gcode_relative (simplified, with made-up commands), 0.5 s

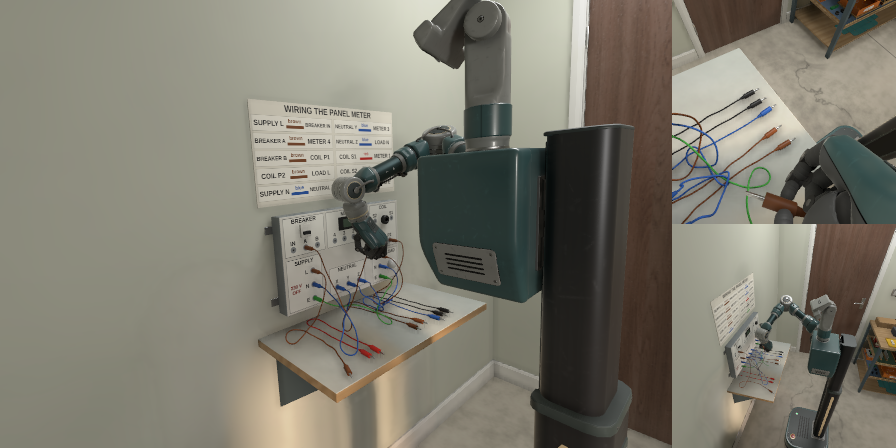R 465 -112 221, 51 -10 -85, -77 -48 -41, 1, tips 16 35 106, 19 56 107, 6 46 62, -10 43 55, -22 42 51. Base. Camera -235 580 474, 76 -63 -15, -64 -76 -6

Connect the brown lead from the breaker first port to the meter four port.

G91 G1 X51.2 Y-1.6 Z13.5 A-4.8 B-1.9 C27.8 S0.0
